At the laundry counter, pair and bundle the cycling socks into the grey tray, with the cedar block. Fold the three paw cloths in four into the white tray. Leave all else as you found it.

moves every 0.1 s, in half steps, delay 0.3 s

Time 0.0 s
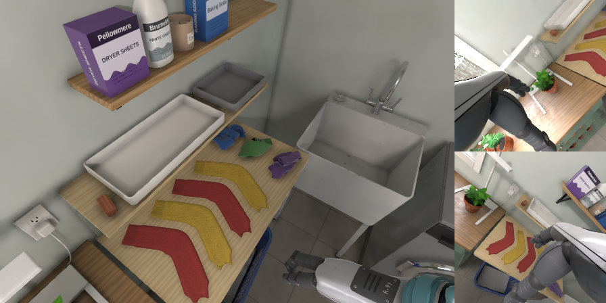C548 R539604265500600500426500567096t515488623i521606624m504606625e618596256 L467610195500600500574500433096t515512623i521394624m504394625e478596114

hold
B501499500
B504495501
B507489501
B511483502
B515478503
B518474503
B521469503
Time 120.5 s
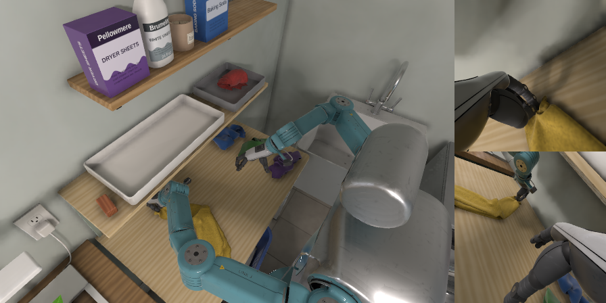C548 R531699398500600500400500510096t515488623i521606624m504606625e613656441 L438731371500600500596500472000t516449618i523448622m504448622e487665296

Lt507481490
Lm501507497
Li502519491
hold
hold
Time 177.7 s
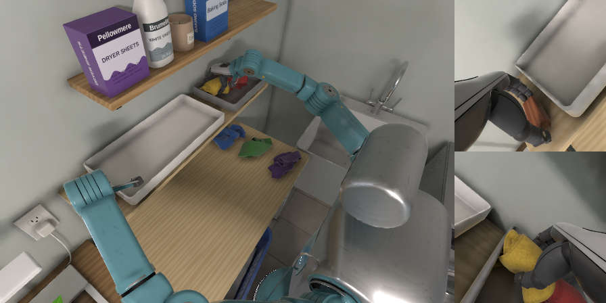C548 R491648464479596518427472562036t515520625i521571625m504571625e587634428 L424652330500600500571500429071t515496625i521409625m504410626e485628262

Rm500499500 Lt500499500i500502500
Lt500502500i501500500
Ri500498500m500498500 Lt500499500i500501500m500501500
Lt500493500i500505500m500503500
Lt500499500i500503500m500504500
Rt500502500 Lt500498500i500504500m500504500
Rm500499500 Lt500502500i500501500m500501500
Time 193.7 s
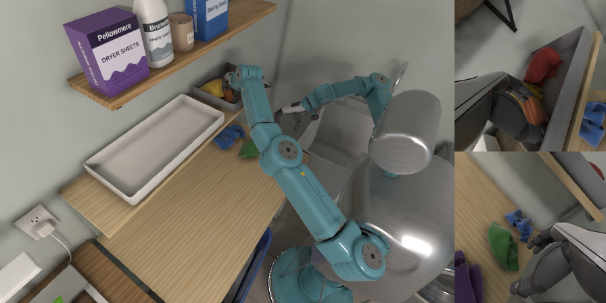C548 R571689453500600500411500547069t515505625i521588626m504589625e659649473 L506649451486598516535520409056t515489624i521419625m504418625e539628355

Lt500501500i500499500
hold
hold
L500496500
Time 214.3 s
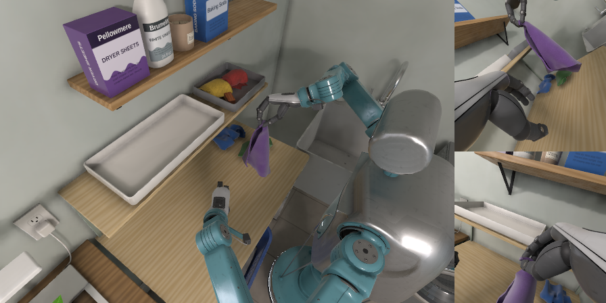C548 R534640402455585471417473550000t517543622i521557624m505556624e614632462 L502683351501591542498542409051t515486624i521421626m504420625e529654245

hold
hold
hold
hold
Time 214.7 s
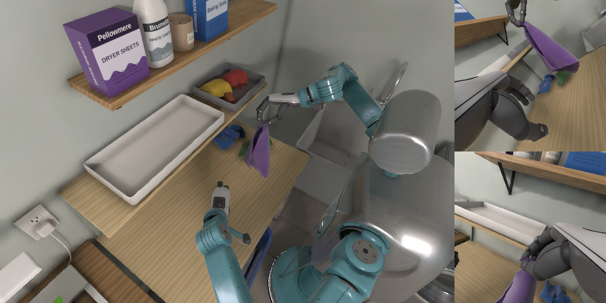C548 R534640402455585471417473550000t517543622i521557624m505556624e614632462 L502683351501591542498542409051t515486624i521421626m504420625e529654245

hold
hold
hold
hold
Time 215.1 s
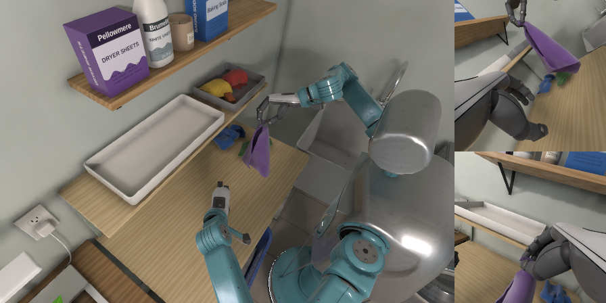C548 R534640402455585471417473550000t517543622i521557624m505556624e614632462 L502683351501591542498542409051t515486624i521421626m504420625e529654245

hold
hold
hold
hold
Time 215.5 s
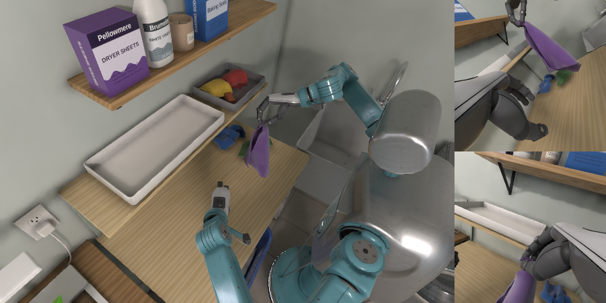C548 R534640402455585471417473550000t517543622i521557624m505556624e614632462 L502683351501591542498542409051t515486624i521421626m504420625e529654245

hold
hold
hold
hold
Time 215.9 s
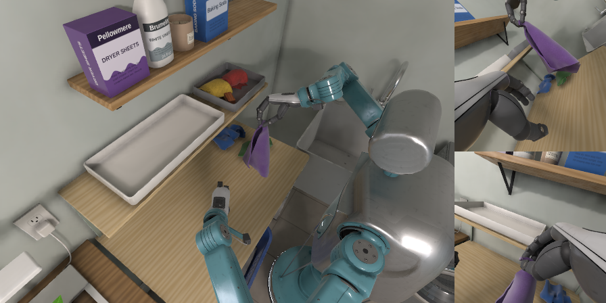C548 R534640402455585471417473550000t517543622i521557624m505556624e614632462 L502683351501591542498542409051t515486624i521421626m504420625e529654245

L502500501502502501500t500495500i500505500m500504500
L505500504502502504500t500489500i500511500m500510500
L509500505502504507500t500487500i500512500m500512500
L510498506504506511500t500495499i500504499m500501500
L515498510504510517500t501484496i500510497m500505498
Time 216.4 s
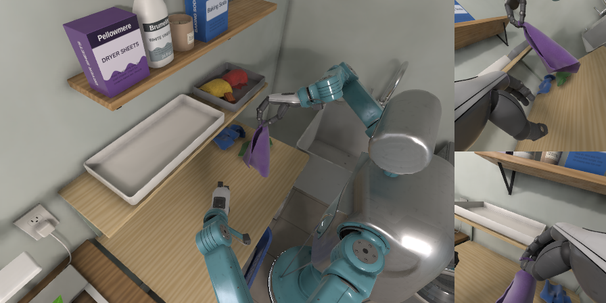C548 R534640402455585471417473550000t517543622i521557624m505556624e614632462 L502683351500590543496543410046t515484625i521423626m504423625e529654245

L518498513506512521500t500498500i500502500m500503500
L521498515507512522500t500494499i500506499m500504499
L521498515507512522500t499505502i500497501m500500501
L523498517508514525500t500498500i500501500m500501500
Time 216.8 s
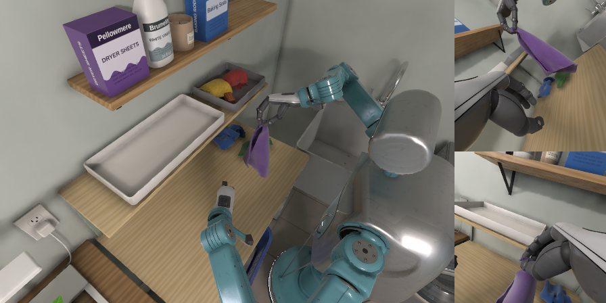C548 R534640402455585471417473550000t517543622i521557624m505556624e614632462 L504682353494589545487544411021t516469623i521436624m504431624e529654245

L523498517508514525500t500503501i500497501m500500501
L523498517508514525500
L523500517508514525500
L524500515508514525500
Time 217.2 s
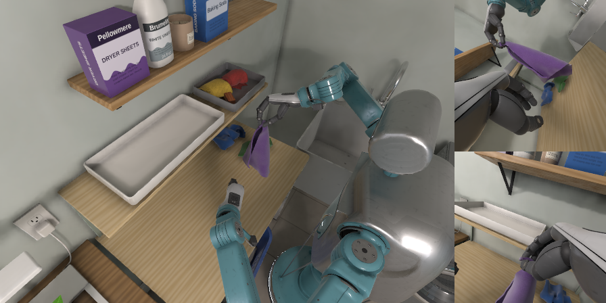C548 R534640402455585471417473550000t517543622i521557624m505556624e614632462 L508682357483584551470545416021t515470624i521436625m504433625e529654244

L524498515509514523500
L523498517508514525500
L521500515508514525500
L521500515508514525500
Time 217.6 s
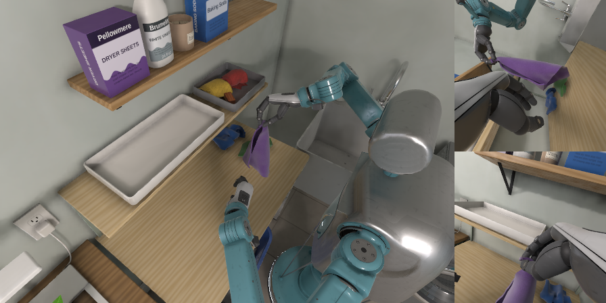C548 R534640402455585471417473550000t517543622i521557624m505556624e614632462 L513681360473577558454543422024t515472624i521434625m504433625e529655245

L523500517508514525500
L523500517508514525500
L521500515508514525500
L521498515508514525500
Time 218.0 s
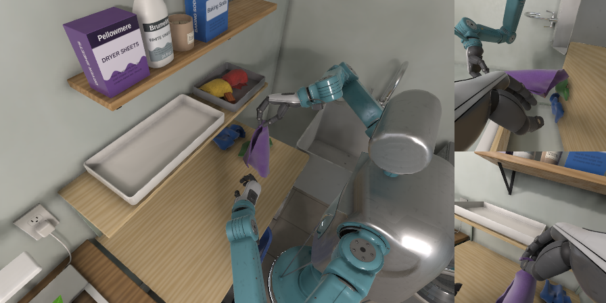C548 R534640402455585471417473550000t517543622i521557624m505556624e614632462 L517681364466567566438537430024t515472624i521434625m504433625e528655246

L523498517509514523500e491496508
L523500517508514525500
L520500517508514525500
L520500517506514524500
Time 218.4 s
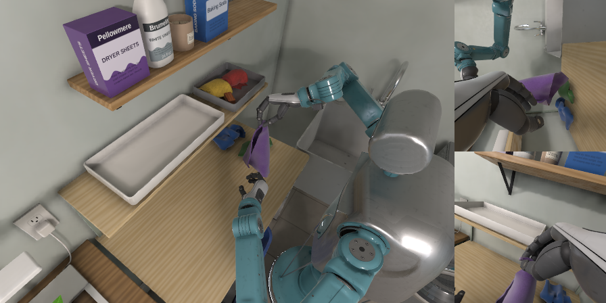C548 R534640402455585471417473550000t517543622i521557624m505556624e614632462 L522680368462556573425528440024t515472624i521434625m504433625e526656248

L521500515506514524500
L520500517506514524500
L517502517507514522500
L512502520507512519500
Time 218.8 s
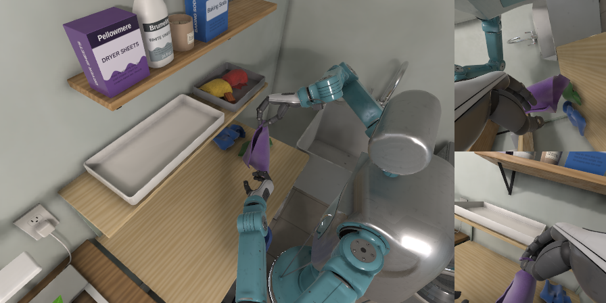C548 R534640402455585471417473550000t517543622i521557624m505556624e614632462 L526680372460545580415516449024t515472624i521434625m504433625e524656250

L507504522505508515500
L504508527504506511500
L498512527502504510500
L492512528
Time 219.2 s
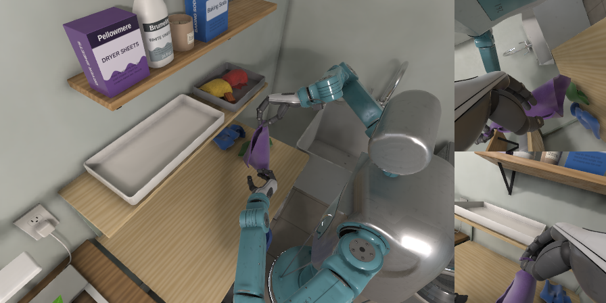C548 R534640402455585471417473550000t517543622i521557624m505556624e614632462 L530680376462535586409505458024t515472624i521434625m504433625e521657254

L491512526502502501500
L492512522
L493510518500500500500
L492506512
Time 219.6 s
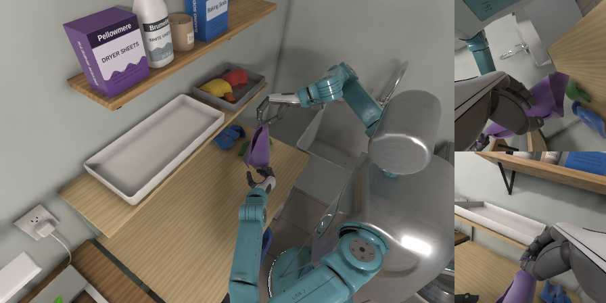C548 R534640402455585471417473550000t517543622i521557624m505556624e614632462 L529682382462531587408500460024t515472624i521434625m504433625e517658260

L496502507
L497502503
hold
hold
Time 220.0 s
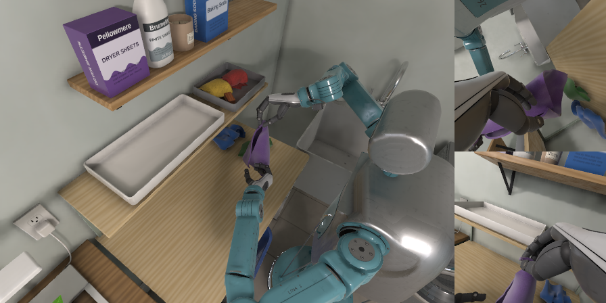C548 R534640402455585471417473550000t517543622i521557624m505556624e614632462 L528684386463531588408500461024t515472624i521434625m504433625e515660264

hold
hold
L499502504
L497504510
L493506518
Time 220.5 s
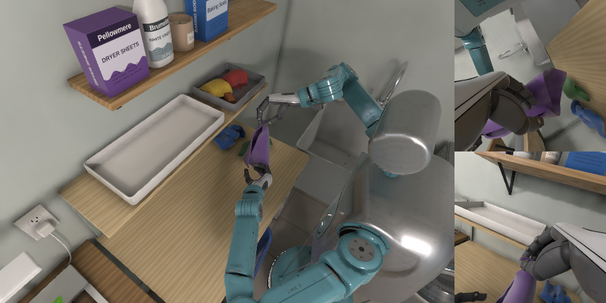C548 R534640402455585471417473549000t517543622i521557624m505556624e614632462 L527684386463531587408500461024t515472624i521434625m504433625e515660264

L492508522
L489508525
L491508523
L489508522
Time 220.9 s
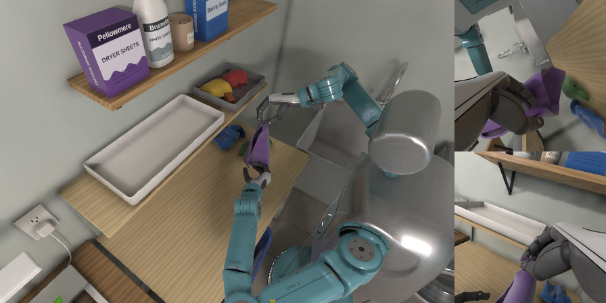C548 R534640402455585471417473550000t517543622i521557624m505556624e614632462 L526685389463531587408500461024t515472624i521434625m504433625e514661267

L489508522
L492506519
L494504513
L498502506
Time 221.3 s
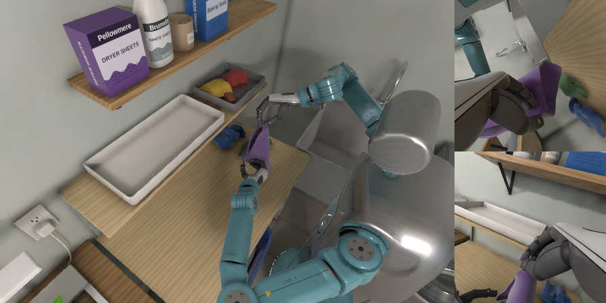C548 R534640402455585471417473550000t517543622i521557624m505556624e614632462 L524687394463531587408500461024t515472624i521434625m504433625e512662272

hold
hold
hold
hold
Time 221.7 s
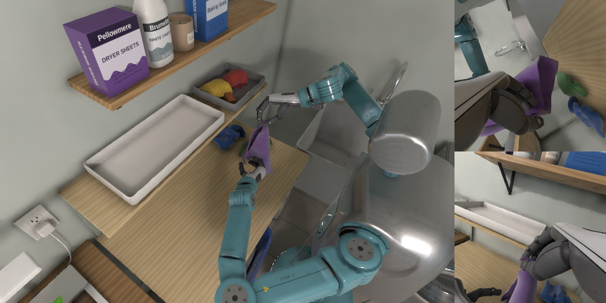C548 R534640402455585471417473550000t517543622i521557624m505556624e614632462 L523687396463531588408500461024t515472624i521434625m504433625e511663275

hold
hold
L502500501t500499500i500501500m500501500
Lt500495500i500505500m500505500
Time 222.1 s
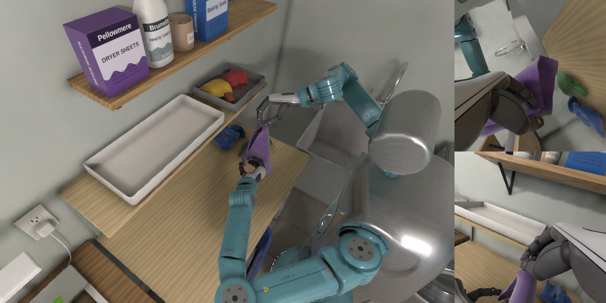C548 R534640402455585471417473549000t517543622i521557624m505556624e614632462 L523687396463531587408500461024t515472624i521434625m504433625e511663275

L502500501m500505500
Lt500495500i500506500m500505500
Lt500496500i500506500m500505500
Lt499496500i500506500m500505500
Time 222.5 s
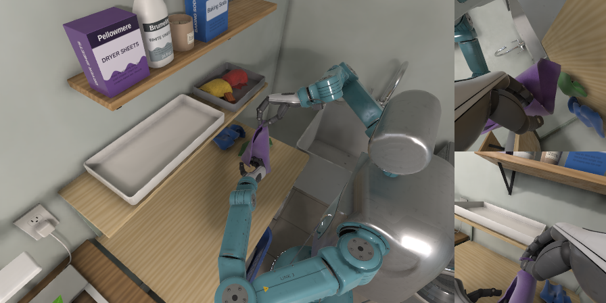C548 R534640402455585471417473550000t517543622i521557624m505556624e614632462 L523687396463531587408500461018t516470624i521437626m504436626e511663275

Lt499496500i500506500m500506500
Lt500496500i500506500m500506500
Lt500496500i500506500m500506500
Lt500495500i500507499m500506500
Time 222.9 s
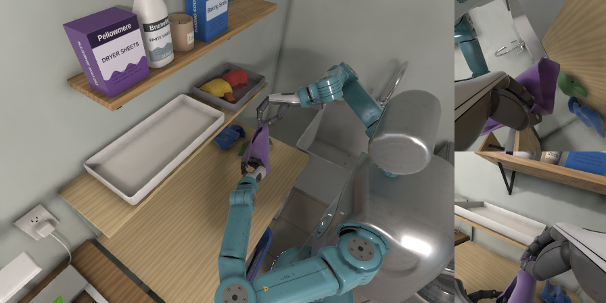C548 R534640402455585471417473550000t517543622i521557624m505556624e614632462 L523687396463531587408500461007t515465624i521444626m504442626e511663275

Lt500494500i500507498m500506500
Lt500495499i500505498m500502499
Lt501488496i499510496m500504497
Lt502480493i498514494m501507496
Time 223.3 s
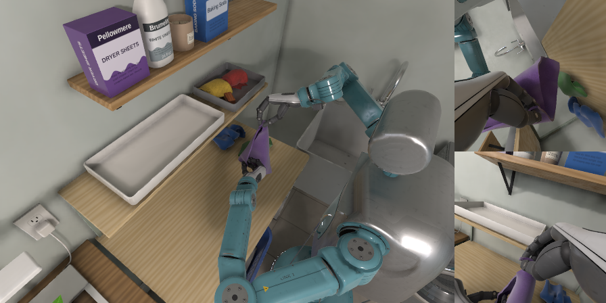C548 R534640402455585471417473550000t517543622i521557624m505556624e614632462 L523687396463531587408500461000t515463625i522448626m504448626e511663275

Lt503474490i497516493m501508496
hold
hold
hold
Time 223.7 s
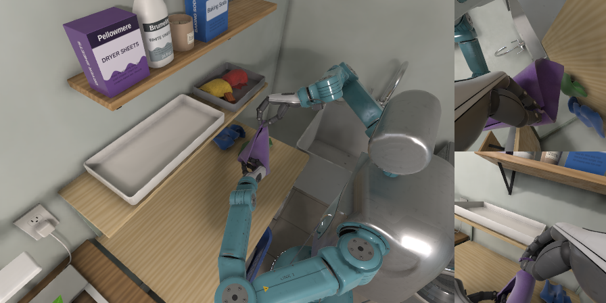C548 R534640402455585471417473550000t517543622i521557624m505556624e614632462 L523687396463531587408500461000t514464626i522451625m504450625e511663275

hold
Li495513494
hold
hold
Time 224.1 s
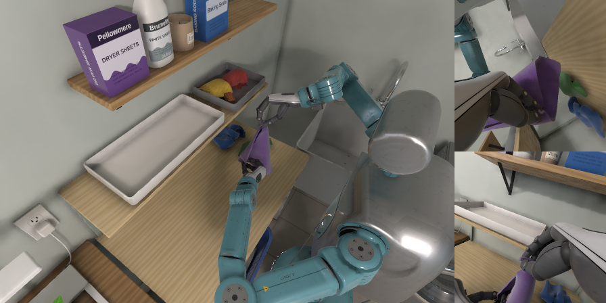C548 R534640402455585471417473550000t517543622i521557624m505556624e614632462 L523687396463531587408500461000t515464626i524453625m504450626e511663275

hold
hold
hold
hold
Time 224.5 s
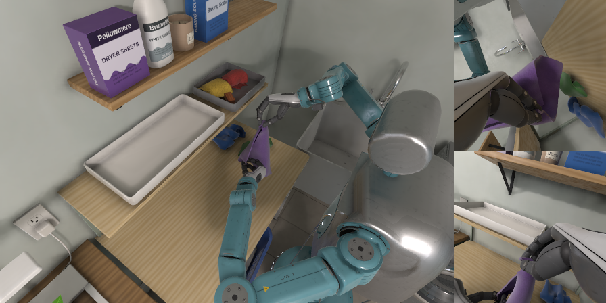C548 R534640402455585471417473550000t517543622i521557624m505556624e614632462 L523687396463531587408500461000t514464626i523452625m504450625e511663275

hold
hold
hold
hold
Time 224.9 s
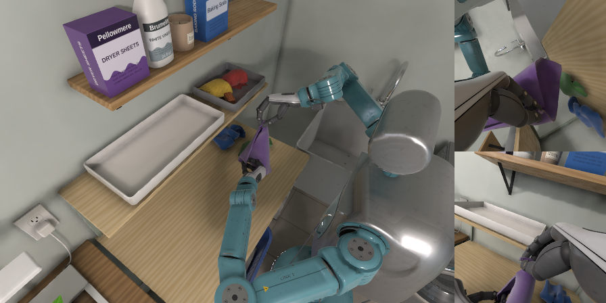C548 R534640402455585471417473550000t517543622i521557624m505556624e614632462 L523687396463531587408500461000t514464626i523452625m504450625e511663275

hold
hold
hold
L500498497498498499500
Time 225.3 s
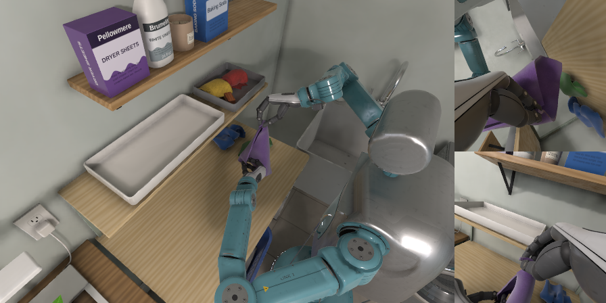C548 R534640402455585471417473550000t517543622i521557624m505556624e614632462 L523687396463531587408500461000t514464626i523452625m504450625e511663275

R500502500501498498500 L498498496497498497500e498480499
R500504503503496500500 L495498493495496496500e500480497
R502504504503494500500 L493496489495494493500e502484491
R502506504506492500500 L492494485492494491500e503484487
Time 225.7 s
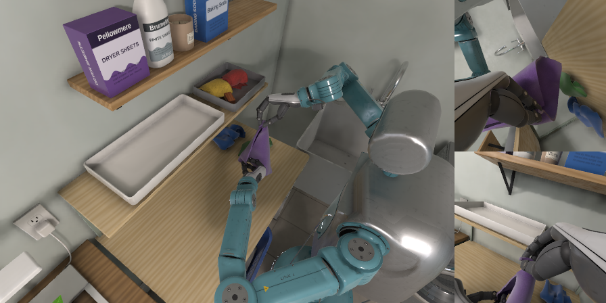C548 R534640402455585471417473549000t517543622i521557624m505556624e614632462 L523687396462532587408501460000t514464626i523452625m504450625e511662275

R502508504506492500500 L489494482491492489500e503478487
R502510507506490500500 L487492481489490488500
R502510507507488498500 L486492480489490485500
R502510507508488499500 L487492478487490484500
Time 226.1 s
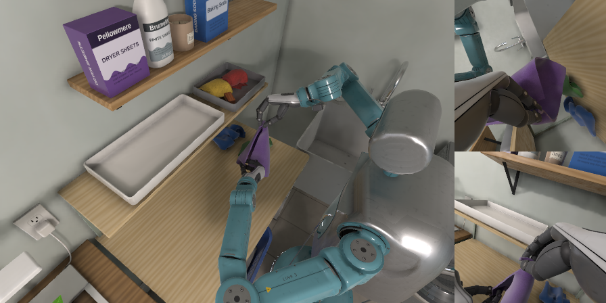C548 R534642403457586472415472544000t517543622i521557624m505556624e615633462 L522686393461538584410504456000t514464626i523452625m504450625e511658273

R500512506507488501500 L485490477487490484500
R502512504507488498500 L486490480486490486500
R502512504507488498500 L486488480488488487500
R500514506508490499500 L486488480489488485500
